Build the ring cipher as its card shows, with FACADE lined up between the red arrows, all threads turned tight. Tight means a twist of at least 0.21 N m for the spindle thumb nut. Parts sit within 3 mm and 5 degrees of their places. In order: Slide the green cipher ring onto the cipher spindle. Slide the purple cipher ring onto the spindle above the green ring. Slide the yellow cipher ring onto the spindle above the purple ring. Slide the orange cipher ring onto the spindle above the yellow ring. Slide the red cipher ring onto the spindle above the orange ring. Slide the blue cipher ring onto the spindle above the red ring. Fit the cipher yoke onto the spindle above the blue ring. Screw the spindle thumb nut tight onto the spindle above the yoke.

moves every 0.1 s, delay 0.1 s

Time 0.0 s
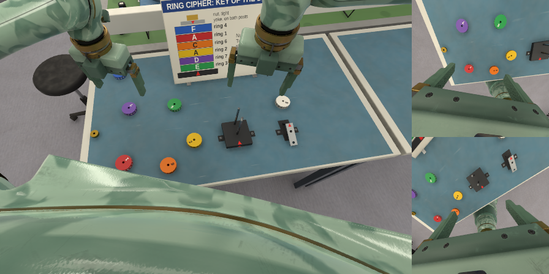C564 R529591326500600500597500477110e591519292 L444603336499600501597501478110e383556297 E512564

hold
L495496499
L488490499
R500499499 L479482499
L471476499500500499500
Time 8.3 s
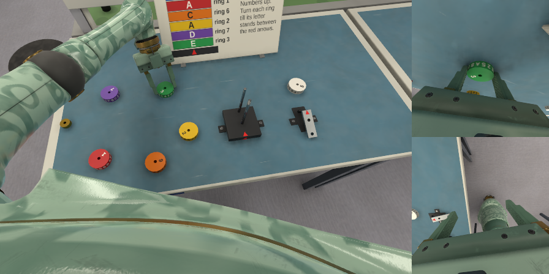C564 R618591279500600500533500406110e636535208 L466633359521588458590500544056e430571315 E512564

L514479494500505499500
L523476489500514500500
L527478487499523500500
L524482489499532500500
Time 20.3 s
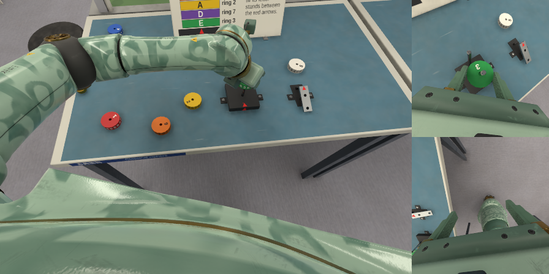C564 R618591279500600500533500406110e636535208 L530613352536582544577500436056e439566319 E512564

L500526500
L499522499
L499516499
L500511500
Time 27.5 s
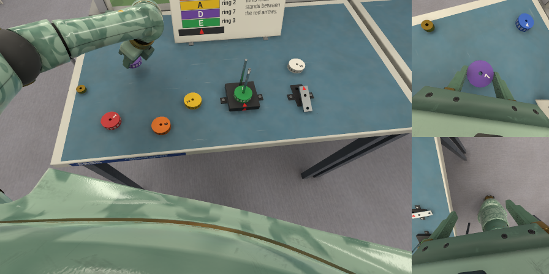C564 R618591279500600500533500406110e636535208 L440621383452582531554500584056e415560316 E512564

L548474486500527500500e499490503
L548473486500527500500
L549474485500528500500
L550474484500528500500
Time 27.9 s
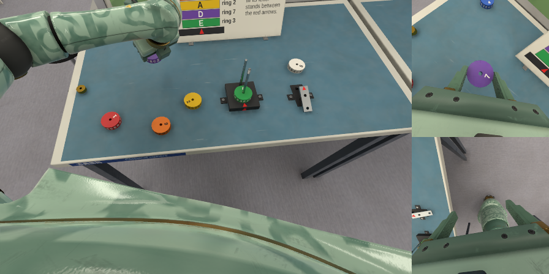C564 R618591279500600500533500406110e636535208 L461609376468582548583500556056e414556317 E512564

L550475484500527500500
L550476484500527500500
L551477483500527499500
L552478482500527499500
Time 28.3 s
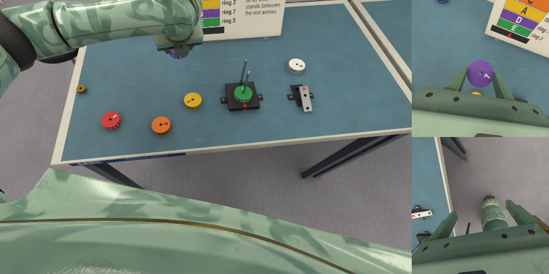C564 R618591279500600500533500406110e636535208 L483598369490582557599501516056e418554320 E512564

L551480482500527500500e518492507
L552483482500527500500
L553485481500528499500
L551491480500527499500
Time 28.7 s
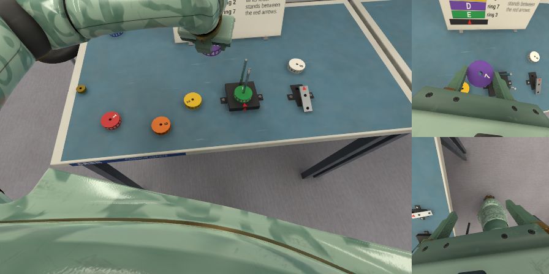C564 R618591279500600500533500406110e636535208 L506589361514582556597501474056e427551323 E512564

L548497481500524499500
L538503485500519499500
L525508490500513499500
L512509495500507500500
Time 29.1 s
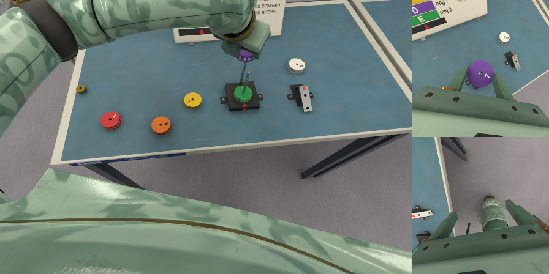C564 R618591279500600500533500406110e635535208 L527588353533582547581500442056e437552323 E512564

L503508498500502500500
hold
hold
hold
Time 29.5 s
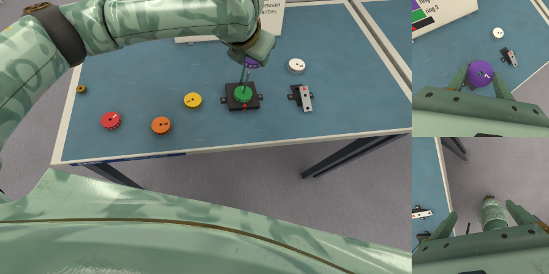C564 R618591279500600500533500406110e636535208 L530591352536582544577500437056e439555323 E512564

hold
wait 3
L499507499
L499514499
L500513499
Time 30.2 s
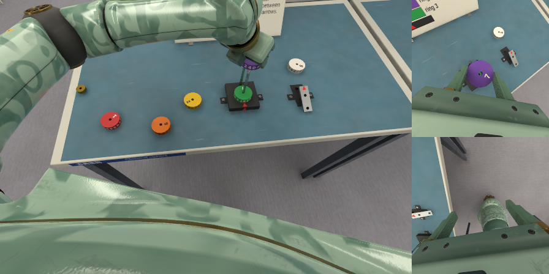C564 R618591279500600500533500406110e636535208 L530593352536582544578500437056e439556322 E512564

L500509499
L500506499
L499504500
L499504500
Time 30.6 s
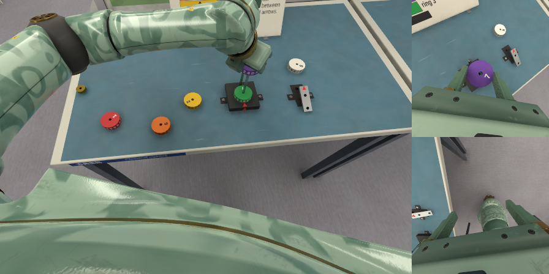C564 R618591279500600500533500406110e636535208 L530597351536582545578500437056e438558322 E512564

L500504500
L500504499
L500503499
hold
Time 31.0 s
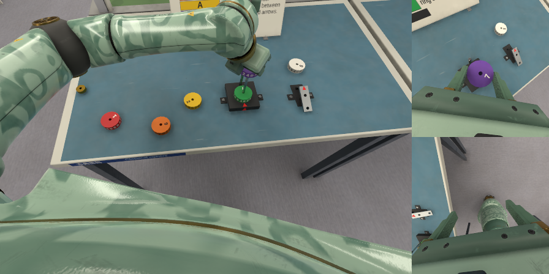C564 R618591279500600500533500406110e636535208 L530599352536582544578500437056e438559321 E512564

hold
hold
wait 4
L499509499
L499520499
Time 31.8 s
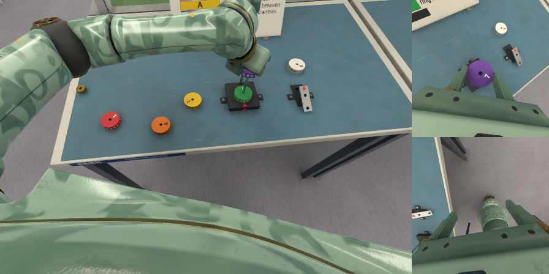C564 R618591279500600500533500406110e636535208 L530600352536582545578500437056e438560321 E512564

L500526500
L500528500
L499529499
L499528499
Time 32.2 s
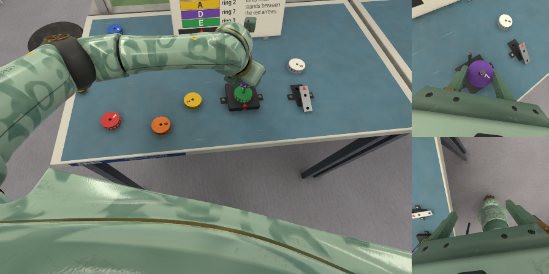C564 R618591279500600500533500406110e636535208 L530612352536582544578500437056e439565319 E512564

L500524499
L500520499
L499514499
L499507499e500500500
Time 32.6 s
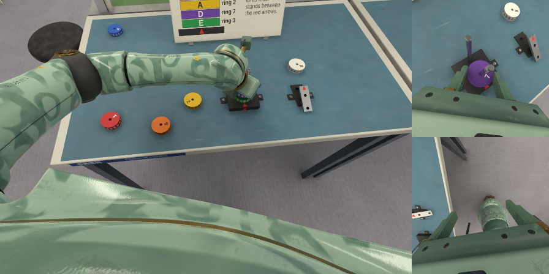C564 R618591279500600500533500406110e636535208 L530622351536582545578500437056e439571316 E512564

L499503500
hold
hold
hold
L500499499500500500514
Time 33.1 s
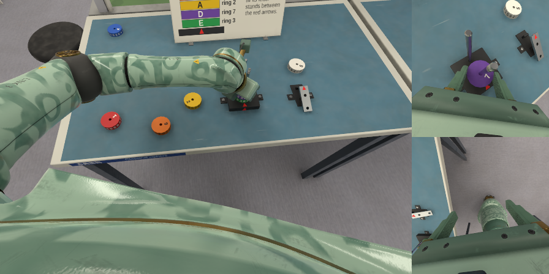C564 R618591279500600500533500406110e636535208 L530624352536582545577500437056e439571316 E512564

hold
hold
hold
L499494499
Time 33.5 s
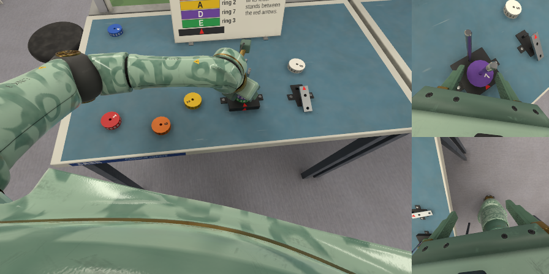C564 R618591279500600500533500406110e636535208 L530624351536582545577500437070e439571316 E512564

L498483498
L496471495
L492463491
L490458488
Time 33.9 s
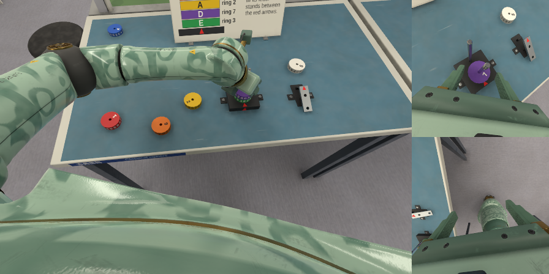C564 R618591279500600500533500406110e636535208 L529614350536582545577500437070e437569317 E512564

L489457487
L487459488499502501500
L485462489499506501500
L478476494498515502500
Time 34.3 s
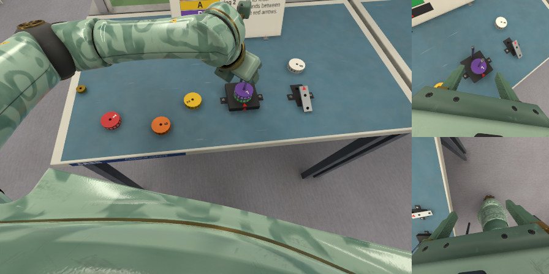C564 R618591279500600500533500406110e635535208 L523596344537582543576500435070e432560320 E512564

L468500501496528505500
L462518505495536507500
L462526506495538507500
L463529506497538508500
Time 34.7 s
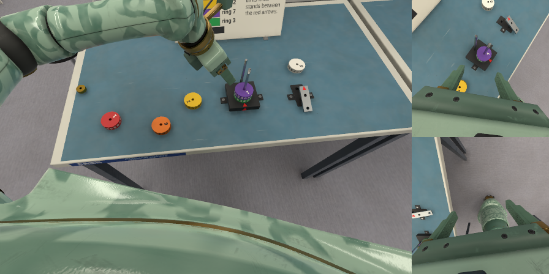C564 R618591279500600500533500406110e636535208 L509598345544588520541500409070e417557318 E512564

L464531505499538509500
L465530505500537508500
L466528505501535508500
L472522505502529506500
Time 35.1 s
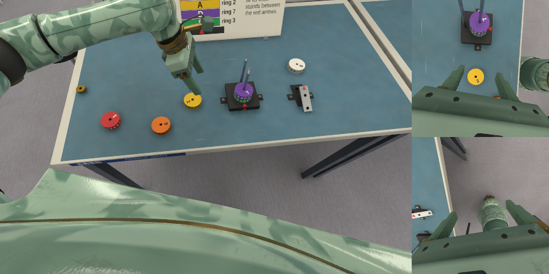C564 R618591279500600500533500406110e636535208 L493611347536593494485500401070e410559315 E512564

L481515503502520504500
L489508502501511503500
hold
L499500500
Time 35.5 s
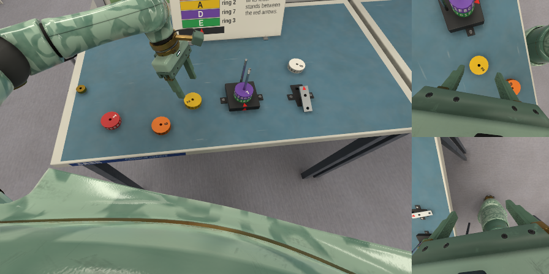C564 R618591279500600500533500406110e636535208 L486617349529595487460500408070e411560315 E512564

hold
hold
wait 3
L502509499501500500510
L504519499
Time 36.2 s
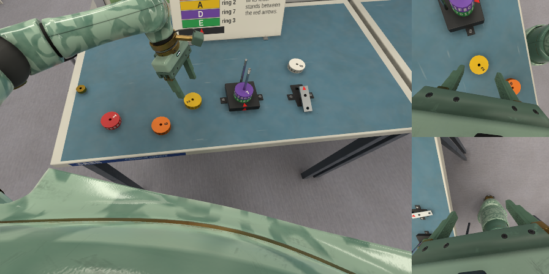C564 R618591279500600500533500406110e636535208 L486617349528595488460500408071e411560315 E512564

L505524499
L505525498
L504521498500499500500
L503515499
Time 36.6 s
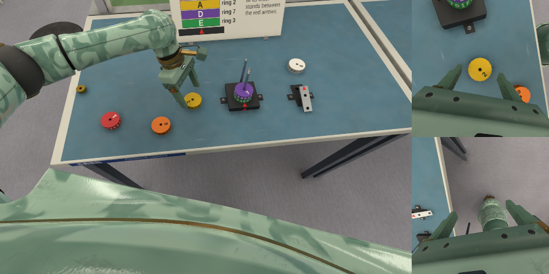C564 R618591279500600500533500406110e636535208 L488628348528595488460500408080e414566314 E512564

L502512499
L502509499
L501505499
hold
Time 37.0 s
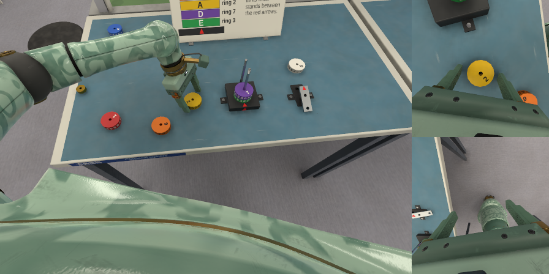C564 R618591279500600500533500406110e636535208 L489633348528595488461500408080e416569313 E512564

hold
hold
L500499500500500500460
L500499500500500500460
L500499500500500500460
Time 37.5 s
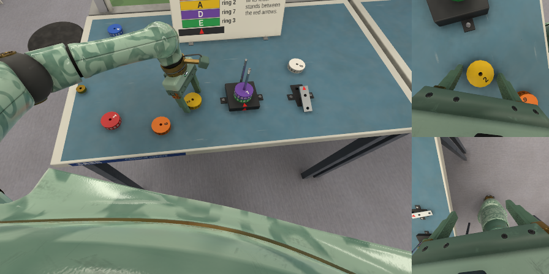C564 R618591279500600500533500406110e636535208 L489633348528595488461500408062e416569313 E512564

L500499499500500500490
L502494500500500500490
L504484500500500500490
L512474501500495500500
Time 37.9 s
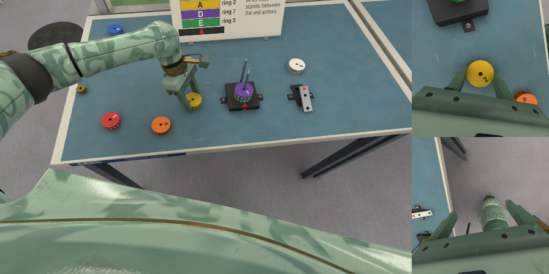C564 R618591279500600500533500406110e636535208 L490633348528595488461500408056e416568313 E512564

L521466504500486500500
L526465505500477500500
L524468504500468500500
L521470504500462500500
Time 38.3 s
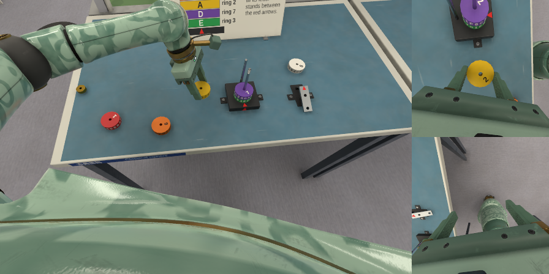C564 R618591279500600500533500406110e636535208 L498619349530595494480500402056e418563317 E512564

L520471505499461500500
L520472505499462500500
L520472505500461500500
L520473504500461500500
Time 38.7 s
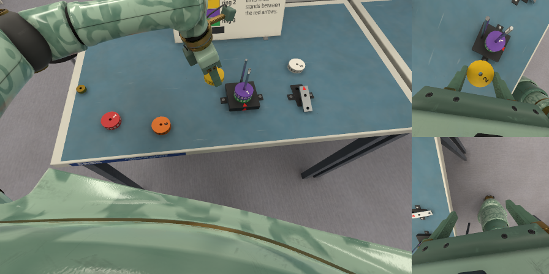C564 R618591279500600500533500406110e636535208 L506608351529595510531500405056e424555321 E512564

L521473504499461500500
L521474504499461500500
L522475504500461500500
L524479504500462500500
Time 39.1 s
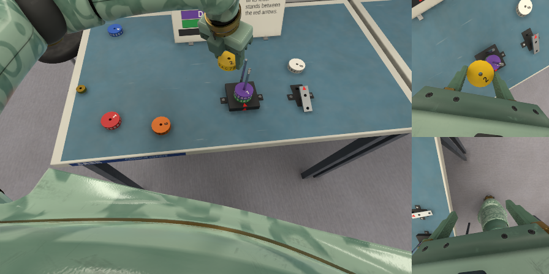C564 R618591279500600500533500406110e636535208 L516594354517595526584500445056e437544325 E512564

L525485503500463500500
L522494502500468500500
L515503501500477500500
L508508501500486500500
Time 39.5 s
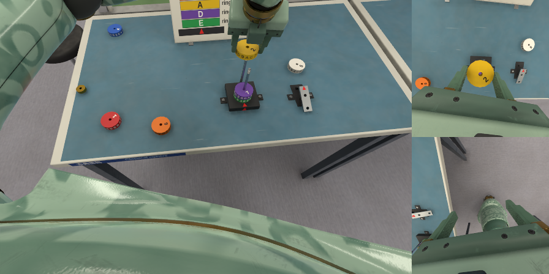C564 R618591279500600500533500406110e635535208 L527588355500595531600501497056e456534324 E512564

L503509500
L501506499
L500502500500500499500
hold
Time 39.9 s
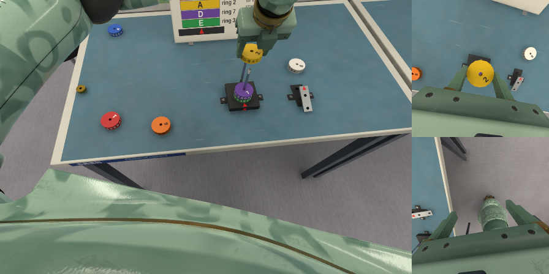C564 R618591279500600500533500406110e636535208 L529592355496595531600501510056e461535323 E512564

hold
hold
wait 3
L500505493501500500500
L501511488502500501500
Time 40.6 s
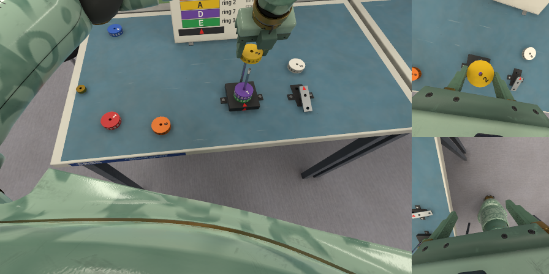C564 R618591279500600500533500406110e636535208 L529592356497595530600500510056e461535323 E512564

L501512489
L501509493
L500506497
L499505498
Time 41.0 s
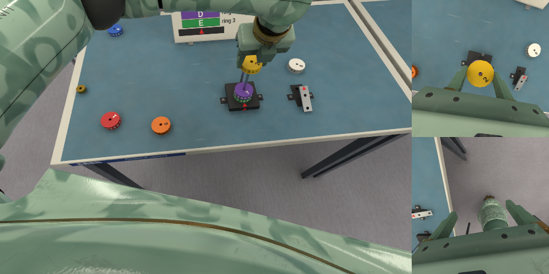C564 R618591279500600500533500406110e635535208 L530597351496595532600501510056e461537323 E512564

L499504499
L499504500
L500504500
L500504499
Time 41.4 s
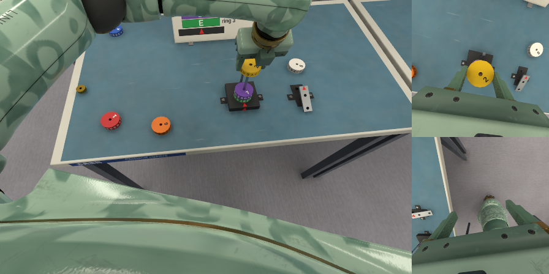C564 R618591279500600500533500406110e636535208 L530599351496595532600501510056e461539323 E512564

hold
hold
hold
L500508500
L500517499
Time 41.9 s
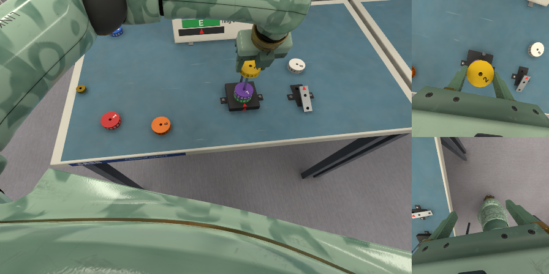C564 R618591279500600500533500406110e636535208 L530600351496595532600501510056e461539323 E512564

L499523499501500500500
L500524499
L500525499
L500524499
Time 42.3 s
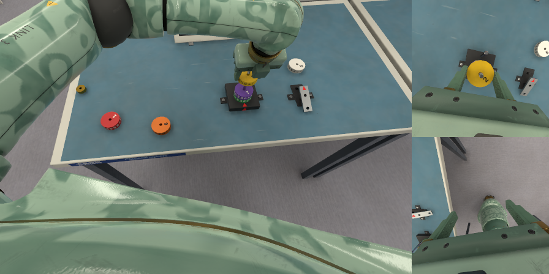C564 R618591279500600500533500406110e636535208 L530609351496594533599501510056e462545322 E512564

L500520499
L500514499
L500509499
L500506499
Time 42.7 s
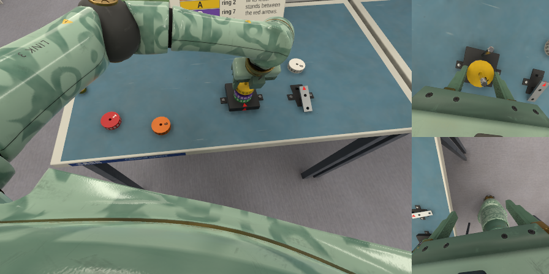C564 R618591279500600500533500406110e636535208 L530618351496594533599501510056e463551320 E512564

hold
hold
L499500499500500500514
hold
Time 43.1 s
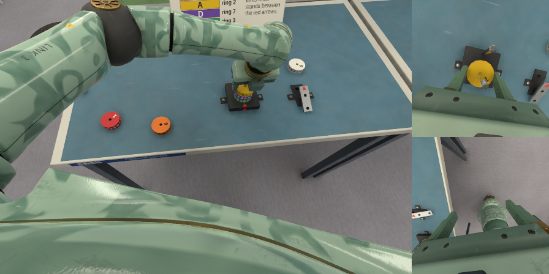C564 R618591279500600500533500406110e636535208 L530620351496594533600501510056e463552320 E512564

hold
hold
L500497500
L500486500
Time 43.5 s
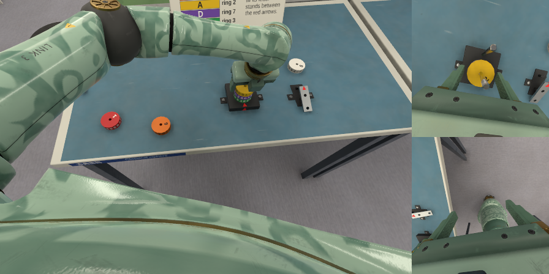C564 R618591279500600500533500406110e636535208 L530620351496594533600501510070e463552320 E512564

L500474500
L500462500
L499454500
L498451501
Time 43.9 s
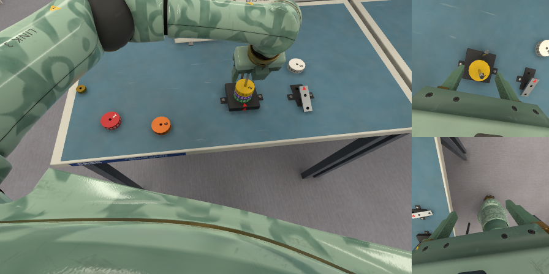C564 R618591279500600500533500406110e636535208 L530607351496594533600500510070e461546322 E512564

L495455502499503500500
L478476504496513500500
L459498505494522500500
L450512499493526500500
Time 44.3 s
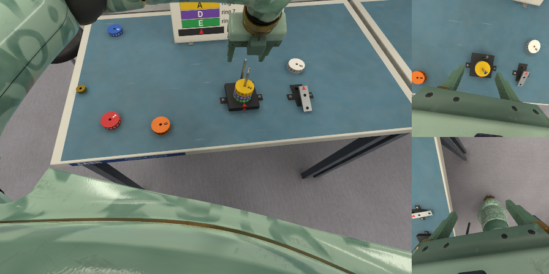C564 R618591279499600500533500406110e635535208 L525593352499595531600501501070e454536325 E512564

L449518489493528501500
L450520481493528502500
L451520477493527503500
L451521475494527504500
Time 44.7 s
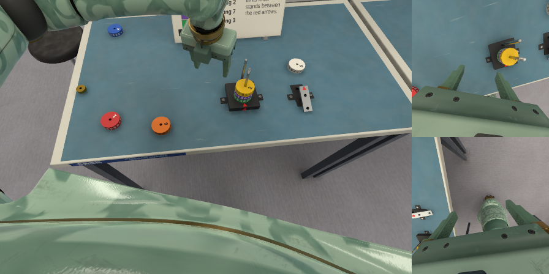C564 R618591279500600500533500406110e635535208 L501600348509598518590500456070e428544324 E512564

L452522474494528505500
L453523472494528505500
L455523470495527505500
L458521470496526506500
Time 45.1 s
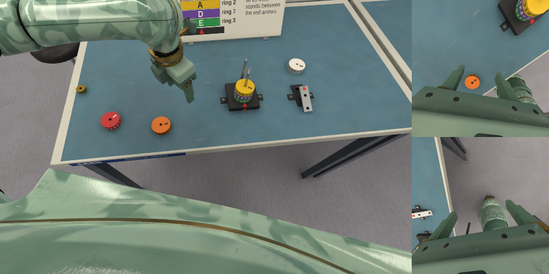C564 R618591279500600500533500406110e636535208 L480609336507600506564500423070e408549317 E512564

L462519472496524506500
L472514479497517504500
L482510486498511503500
L492505492
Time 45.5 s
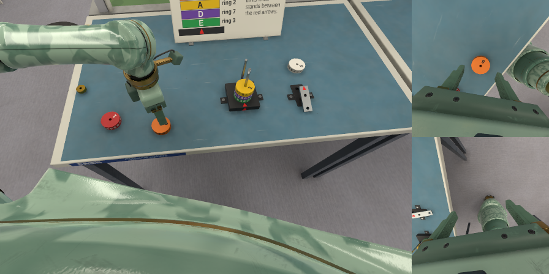C564 R618591279500600500533500406110e636535208 L466616326501600501537500407070e396552309 E512564

hold
hold
hold
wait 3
L500510500500501500510
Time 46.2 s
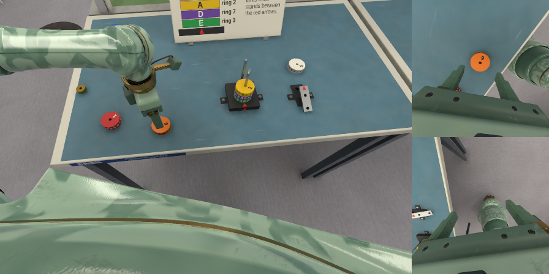C564 R618591279500600500533500406110e636535208 L465617325500600500535500406070e395552308 E512564

L500520500
L500524500
L500525501
L500521500
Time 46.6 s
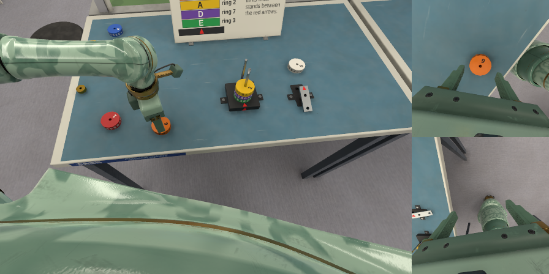C564 R618591279500600500533500406110e636535208 L465625325500600500534500406070e396556308 E512564

L500516499
L500512500
L500509500
L500505499
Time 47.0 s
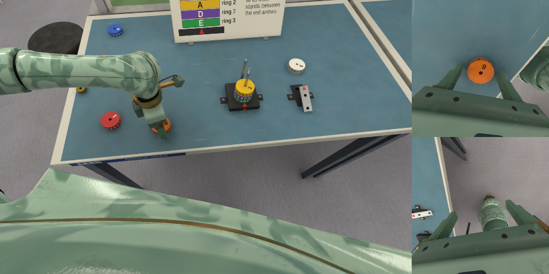C564 R618591279500600500533500406110e636535208 L465633325500600500534500406080e397560307 E512564

hold
hold
hold
L500499500500500500460
L500499500500500500460
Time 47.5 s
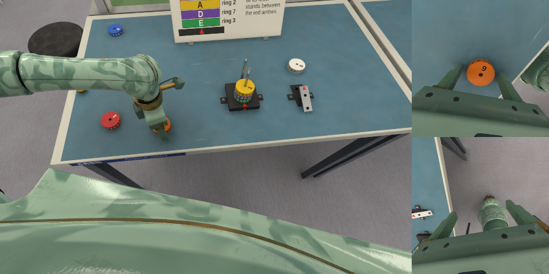C564 R618591279500600500533500406110e636535208 L465634325500600500534500406080e397561307 E512564

L500500500500500500460
L500500500500500500490
L502495500500500500490
L507485502500500500490
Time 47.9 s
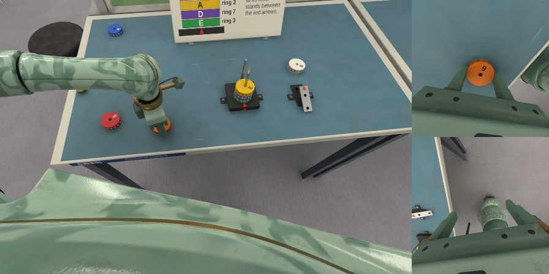C564 R618591279500600500533500406110e636535208 L465634325500600500534500406056e397561307 E512564

L518478505500504500500
L532474509501512500500
L541473512501523500500
L544472514500533500500
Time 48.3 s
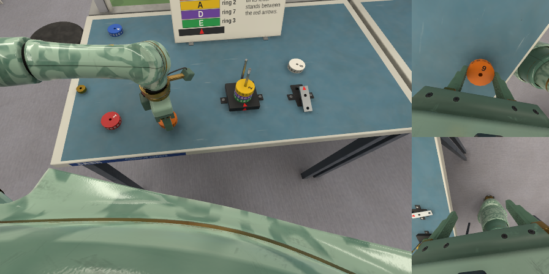C564 R618591279500600500533500406110e636535208 L473626327500600500526500403056e404558312 E512564

L544472514500538500500
L544472513501539499500
L544472513501540499500
L545471513500540499500
